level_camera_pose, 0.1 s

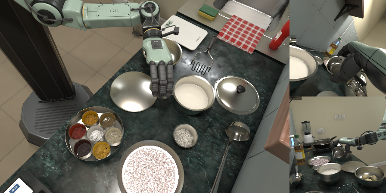R 97 565 373, 7 80 -59, 11 -59 -80, 75, tips 19 10 149, 27 106 150, 5 102 150, -16 99 145. Camera 1610, 6 86 51, 100 -7 0
R524641343507580441511441420075t500500500i500500500m500500500r500500500

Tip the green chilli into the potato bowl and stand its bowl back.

R524643339514582444497444417060t500517499i499490500m501493499r500501500
